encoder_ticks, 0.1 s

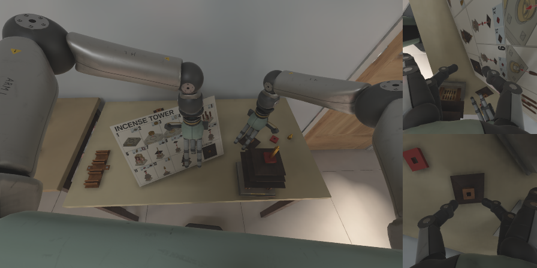R joints 84 24 -112 67 -66 5 -3, 612 -200 73, -2 1 -100, -74 67 2, 45, tips 0 -32 145, 23 103 129, 0 31 147, -23 103 129. L joints 99 20 -112 106 -69 3 0, 474 69 173, 0 -1 -100, 100 8 0, 46, tips 0 33 145, 23 -101 131, 0 -31 147, -23 -100 131. Torso joints 807. Base. Camera 129 7 742, 57 5 -82, 9 -100 0
3009,2320,777,2808,1295,2108,2011,45,0,-32,145,23,103,129,0,31,147,-23,103,129,3175,2278,773,3255,1262,2080,2042,46,0,33,145,23,-101,131,0,-31,147,-23,-100,131,807,0,0,2048

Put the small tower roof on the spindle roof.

2992,2316,773,2795,1312,2102,2003,45,0,-32,145,23,103,129,0,31,147,-23,102,129,3179,2273,770,3252,1259,2084,2044,46,0,33,145,23,-103,128,0,-32,147,-23,-103,128,806,0,0,2048
